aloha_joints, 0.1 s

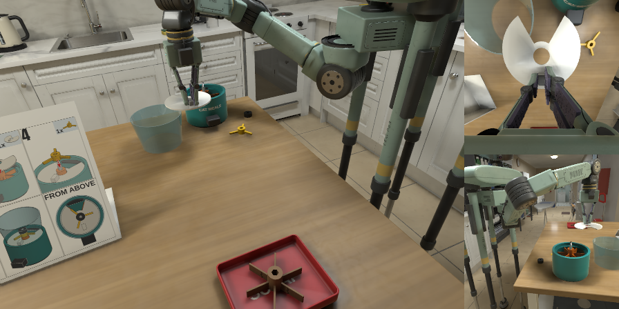R joints 43 115 -71 100 -62 103 135, 664 107 178, 1 1 -100, -95 -33 -1, 11. Torso joints 596. Base. Camera 536 840 481, 3 -83 -56, -100 1 -7
[0.748, 2.000, -1.231, 1.740, -1.081, 1.790, 2.364, 0.09, 0.596, 0.000, 0.000, 0.000]

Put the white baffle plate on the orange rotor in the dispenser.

[0.882, 1.975, -1.178, 1.782, -1.078, 1.835, 2.291, 0.05, 0.596, 0.000, 0.000, 0.000]
